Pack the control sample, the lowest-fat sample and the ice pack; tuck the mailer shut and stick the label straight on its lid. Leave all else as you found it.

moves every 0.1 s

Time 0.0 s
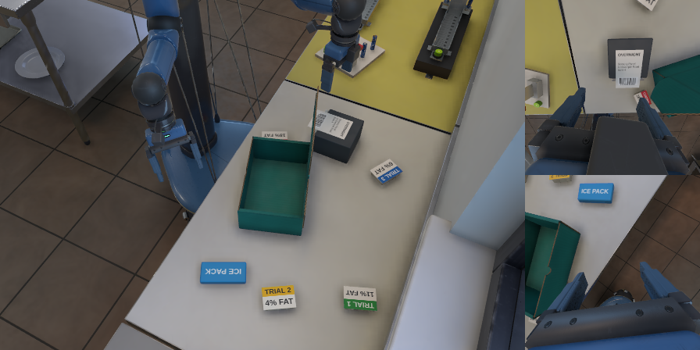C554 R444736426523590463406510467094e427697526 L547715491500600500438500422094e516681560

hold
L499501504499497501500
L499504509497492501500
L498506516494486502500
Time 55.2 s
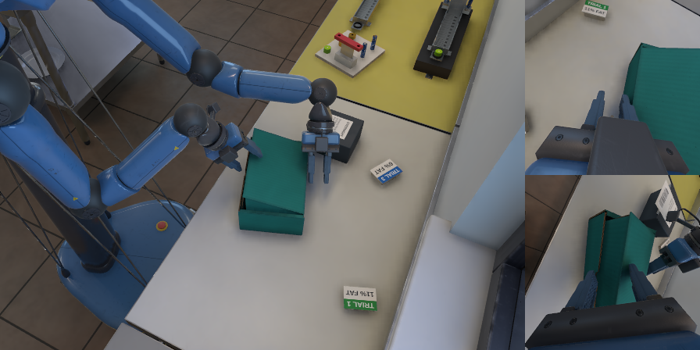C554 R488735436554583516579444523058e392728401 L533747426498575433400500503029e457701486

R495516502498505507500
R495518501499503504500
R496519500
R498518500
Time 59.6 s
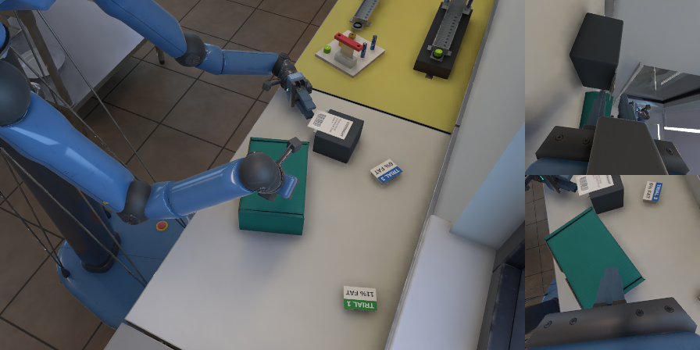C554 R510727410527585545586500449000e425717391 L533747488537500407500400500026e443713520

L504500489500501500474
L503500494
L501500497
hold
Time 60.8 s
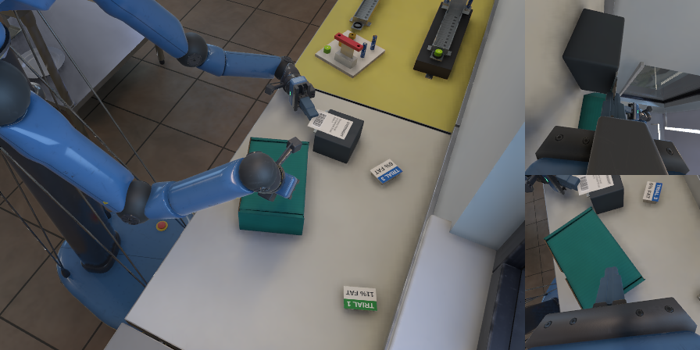C554 R510727410527585545586500449000e425717391 L534747485536500407500400500000e444712518

L495482500
L489478495500499500500
L484476488500497500500
L478479478500495501500
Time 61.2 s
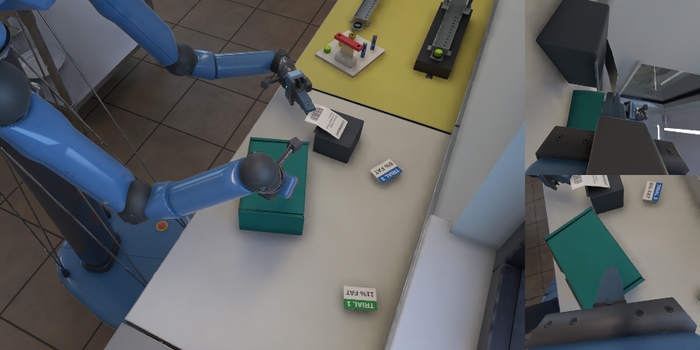C554 R510727410527585545586500449000e425717391 L530738482538501408500400499000e433719515

L473482470500494501500
L470485466500493500500
L469487465500493501500
L468489465500493501500
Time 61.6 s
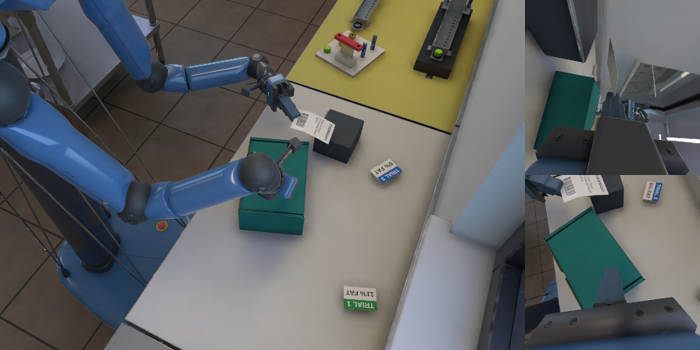C554 R510727410527585545586500449000e425717391 L518731468548502412502400498000e411727506

L468490465501493501500
L468492465501493502500
L468493464500493502500
L470496463500493501500
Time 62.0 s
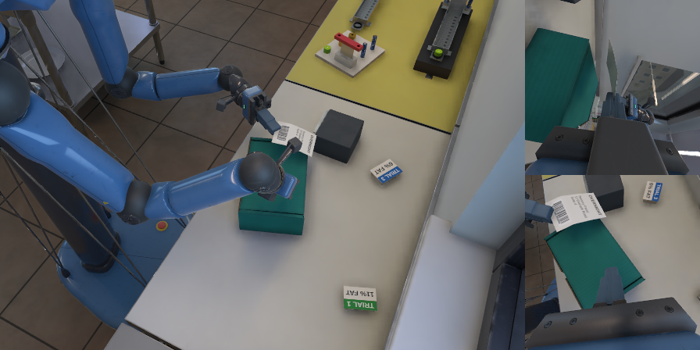C554 R510727410527585545586500449000e425717391 L506728454556505417505400497000e391728503

L472501463500493501500
L477506465499494501500
L483509468499495501500
L489510476499496500500
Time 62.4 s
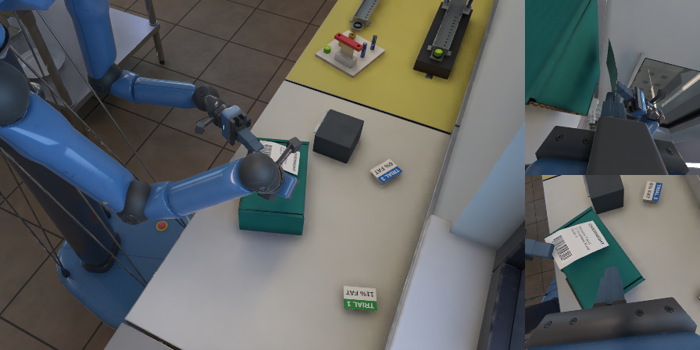C554 R510727410528585545586500449000e425717391 L494729436565506424507400499000e380727508

L494508484
L497505491500499500500
L499502496
hold
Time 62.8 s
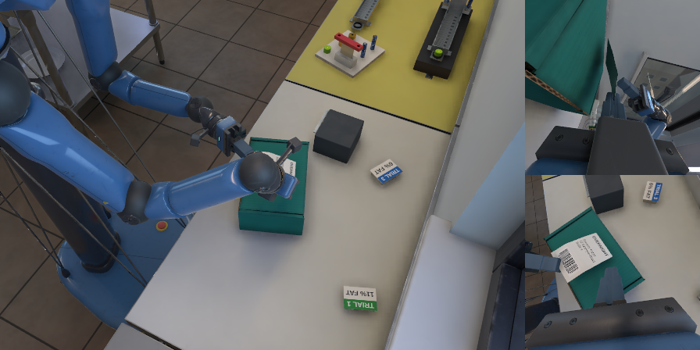C554 R510727410527585545586500449000e425717391 L492732432567505426507400499000e380727509

hold
R501503507 L500504499
R503506516 L500508499
R505509524 L501510499500499500500
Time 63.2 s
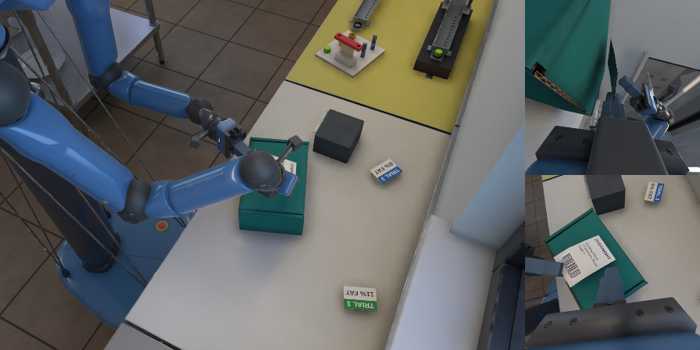C554 R511729414527585545586500449000e425717392 L492734431567505426507400499000e381727509

R505511529 L501511499
R505512530 L500511499
R505513527 L500509500500500500512
R504512519 L500503500
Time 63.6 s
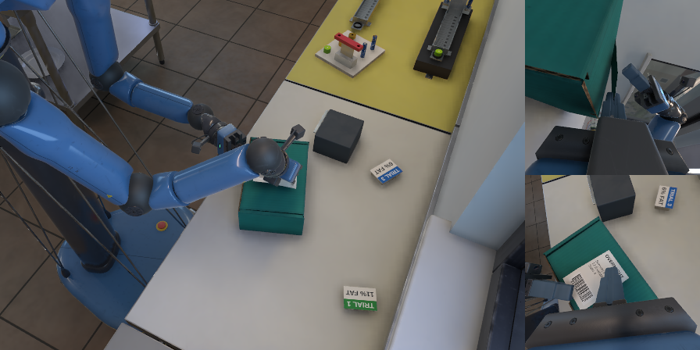C554 R513734426527585545586500449000e424717397 L492738431567505426507400499000e381727509

R502510510
R501507503 L500499499
R500504501
L500499500
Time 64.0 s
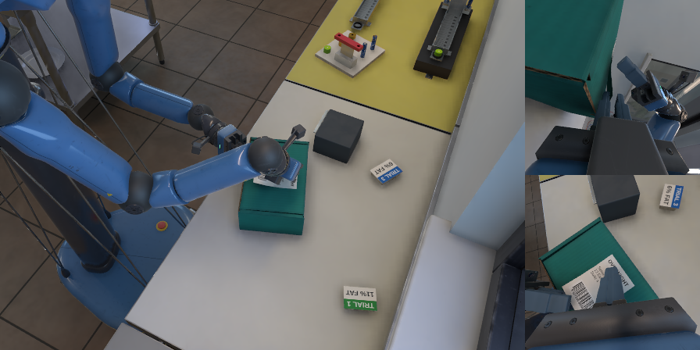C554 R514738429527585545586500449000e424718398 L492738431567505426507400499012e381727509

hold
hold
hold
hold
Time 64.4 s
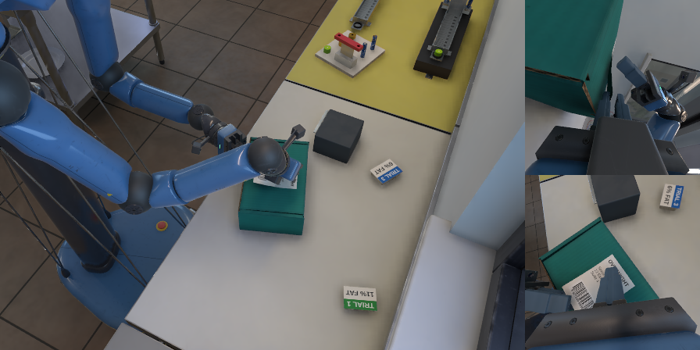C554 R514738429527585545586500449000e424718398 L492738431567505426507400499012e381727509

hold
R500504500
R500508500500499501500
R500510500
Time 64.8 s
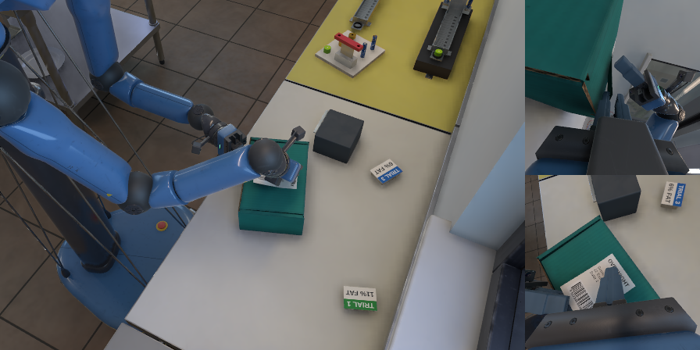C554 R514740429527585546586500449000e424718398 L492738431567505426507400499012e381727509

R500509500 L499500500
R500506500 L493499501
L486497504
L483495510
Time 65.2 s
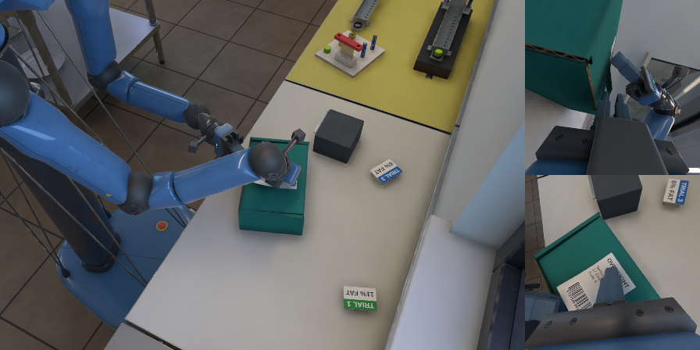C554 R514741429527585546586500449000e423718398 L489737432567505426507400499012e379727511

L483493517
L486490527
L490487534
L494487534
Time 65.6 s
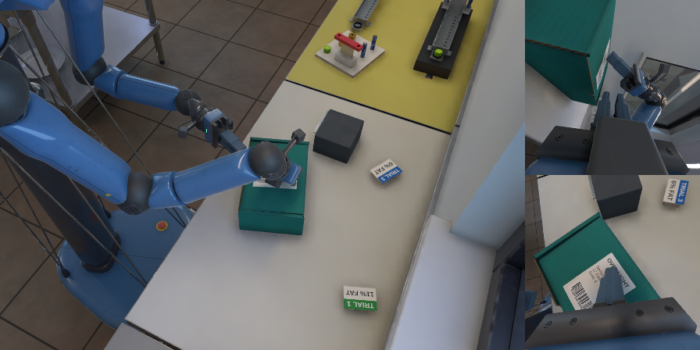C554 R514741429527585546586500449000e423718398 L483733443567505426507400499012e368724512

L496488530500500500540
L497490523500500500540
R500502500 L498494516500500500540
R499497500 L500497509500500500540
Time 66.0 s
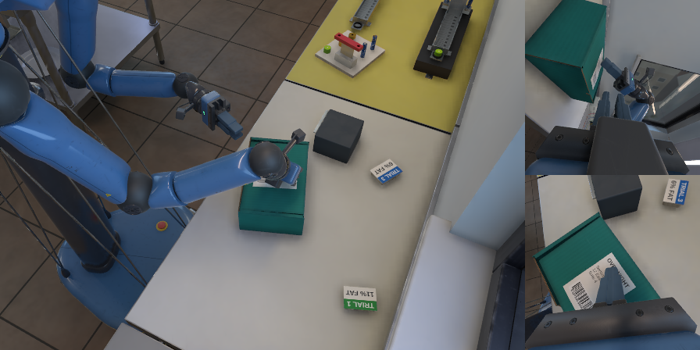C554 R514741429527585546586500449000e423718398 L481729453567505426507400499013e362722507

R496492501 L500498504500500500540
R484492502 L500499501500500500540
R473496503 L499500500500500500540
R477501502 L499500500500499500540
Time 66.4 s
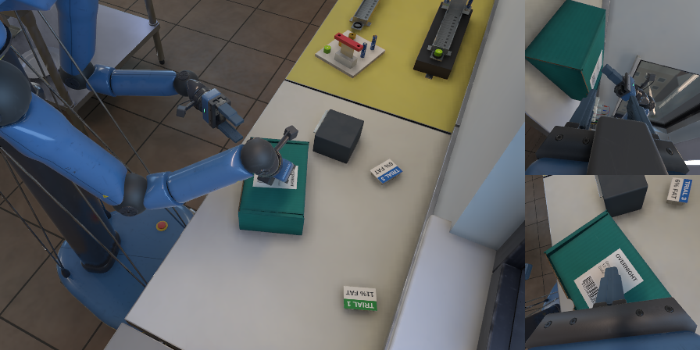C554 R508739430526585546586500449000e419720398 L481729455567506426507400499065e362722506

R488505501 L499500500500499500529
R496508501
R500509500 L501500500
R501506500
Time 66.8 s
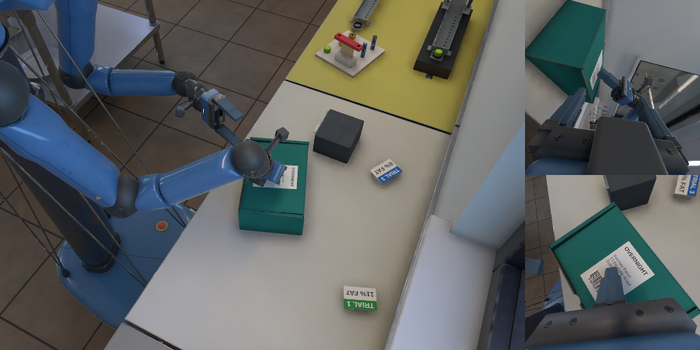C554 R505742430526585546586500449000e415722398 L481729455568506427507400499094e361722506

hold
hold
L501500500
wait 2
R500497500
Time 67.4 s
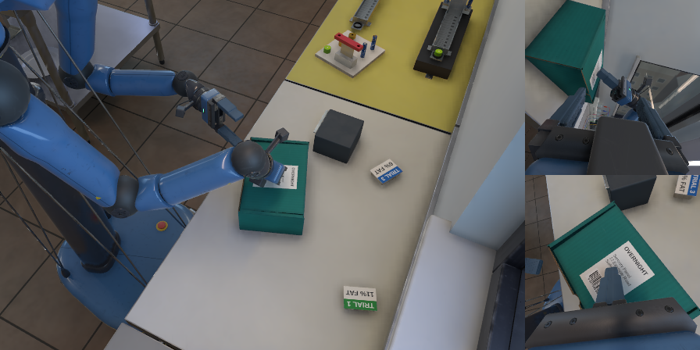C554 R505742430527585546586500449000e415722398 L481728455568506427507400499094e362722506

R497492500
R484491501
R472495503
R477501503
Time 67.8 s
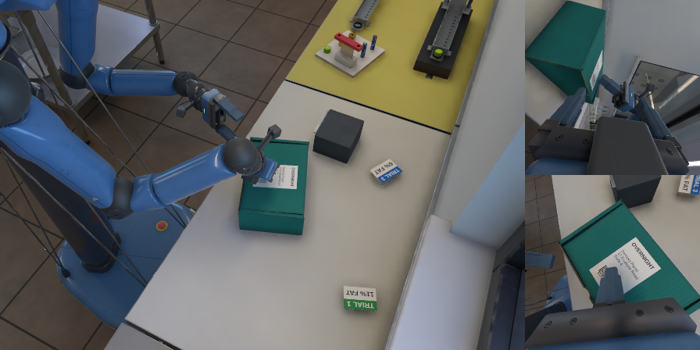C554 R498739431526585546586500449000e410723398 L481729455568506427507400499094e362722506

R489505501
R497508500
R500509500
R500506500
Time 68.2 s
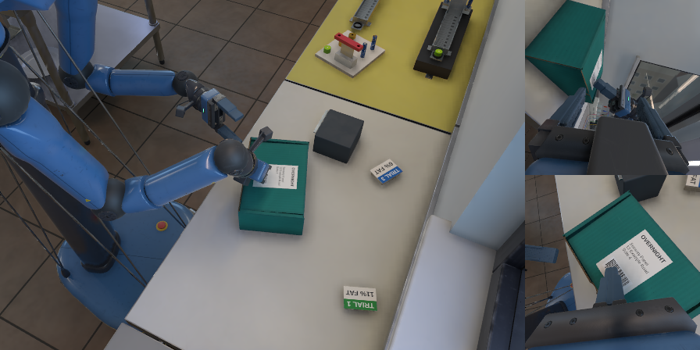C554 R495742431526585546586500449000e407725398 L481728455568506427507400499094e362722506

R500502500
hold
hold
hold
hold
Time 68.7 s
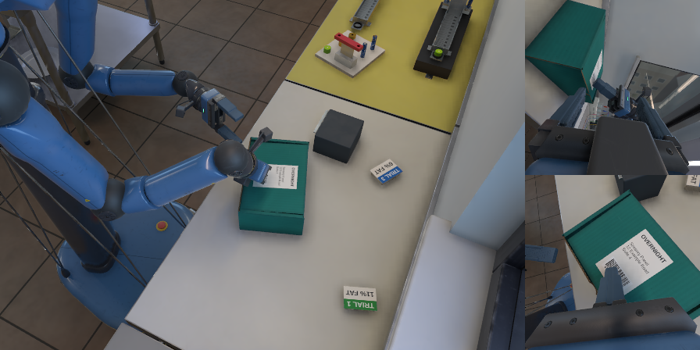C554 R495742431527585546586500449000e407725398 L481728455568506427507400499094e362722506

R500495498501501500500
R501488494501502500500
R502481486502503499500
R503478477503505498500
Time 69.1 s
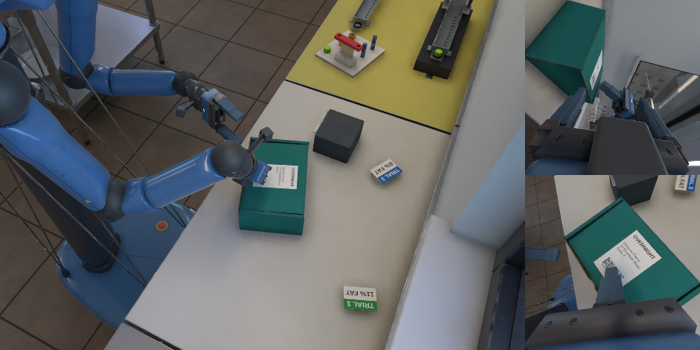C554 R496736426529583547584501446000e408724397 L481729455568506427507400499094e362722506

R503476470503507497500
R504474466504508496500
R504474464504508497500
R504475464504508497540
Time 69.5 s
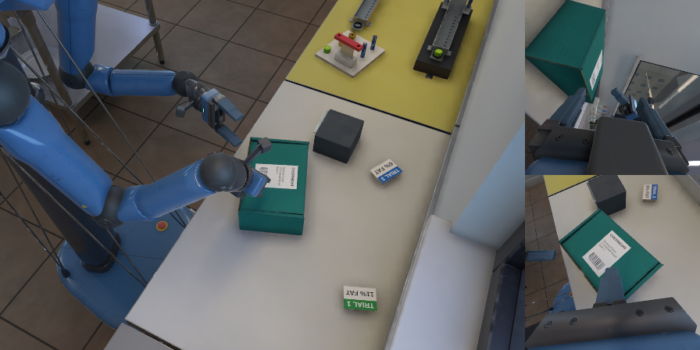C554 R497725411539579547577500436000e409724393 L481728455568506427507400499094e362722506

R504477466504507497540
R504479470503507497540
R503483478502505498540
R501489485502503499540
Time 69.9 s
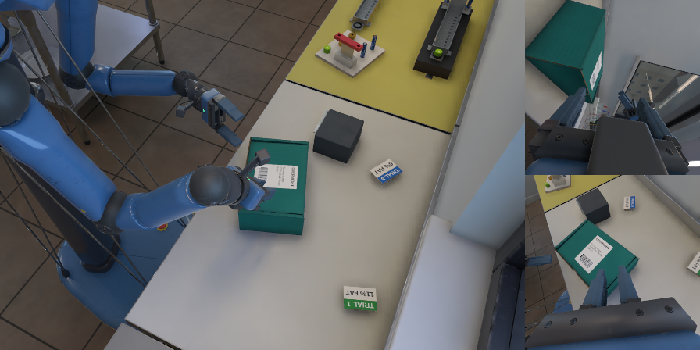C554 R499717400546575547571500430023e411723388 L481728455568506427507400499094e362722506

R501494492501502499540
R501497497500501499540
R500499499500501500540
R500500500500500500528
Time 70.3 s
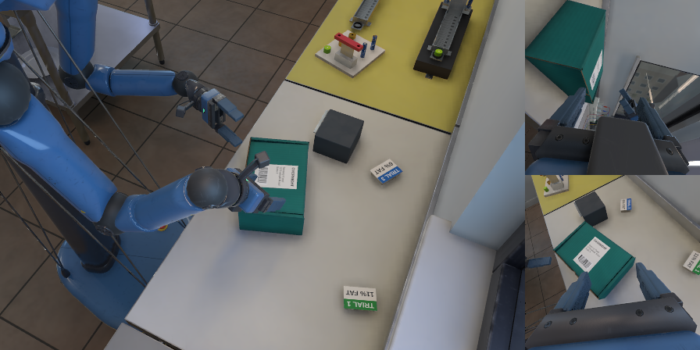C554 R499715398548574547570501428088e412722387 L481728455568506427507400499094e362722506

hold
hold
hold
hold
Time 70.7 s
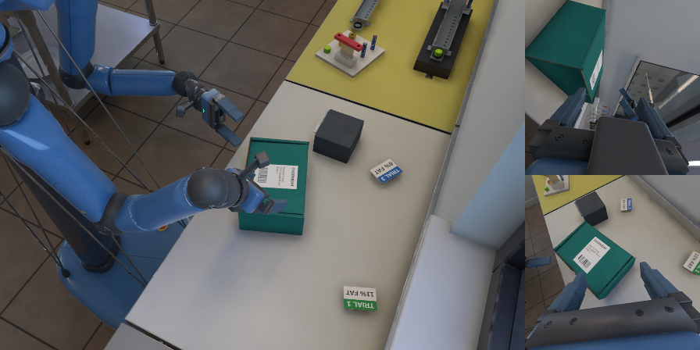C554 R499716398547574547570500429094e412722387 L481728455568506427507400499094e362722506

hold
hold
hold
hold
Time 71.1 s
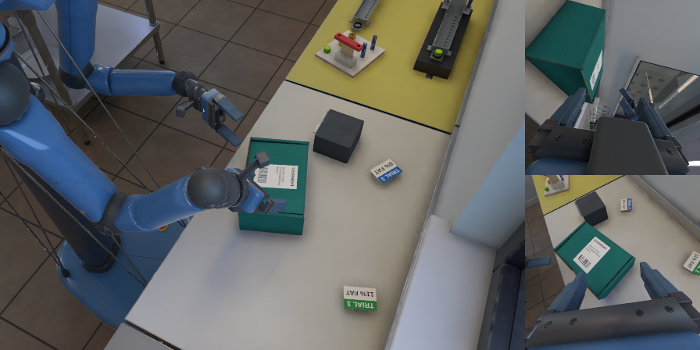C554 R499716398547574547570500429094e412722387 L481728455568506427507400499094e362722506

done
